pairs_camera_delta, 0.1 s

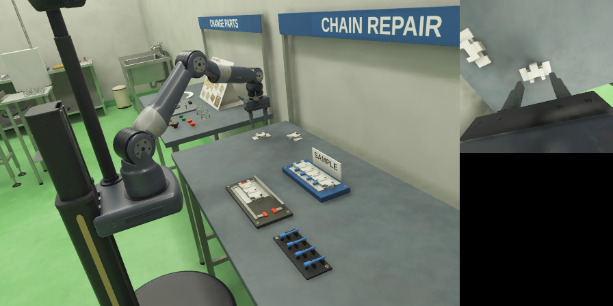R 137 -138 1556, 16 90 41, -96 24 -17, 55. Base. Camera 614, -15 -90 -41

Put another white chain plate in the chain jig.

position x=+3 y=+11 z=+10 rotation rx=+0.4 ry=+0.0 rz=-0.2 | base forward=+0 left=+0 turn_left=+0.0
